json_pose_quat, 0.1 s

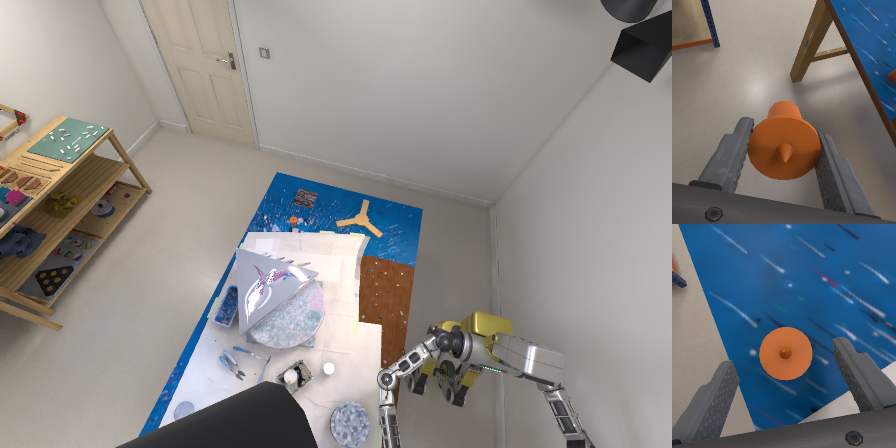R 655 -370 858, 55 -14 -82, -24 -97 0, 77. L 570 54 1077, 56 -33 -77, -50 -86 0, 48. Base. Camera 497 -702 2489, -55 -8 -83, -25 96 7
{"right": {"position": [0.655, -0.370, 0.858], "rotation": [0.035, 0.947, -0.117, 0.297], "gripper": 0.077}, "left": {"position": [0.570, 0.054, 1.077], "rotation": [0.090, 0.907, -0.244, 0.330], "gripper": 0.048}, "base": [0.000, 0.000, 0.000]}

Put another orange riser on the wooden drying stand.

{"right": {"position": [0.667, -0.372, 0.827], "rotation": [0.036, 0.946, -0.116, 0.299]}, "left": {"gripper": 0.038}}
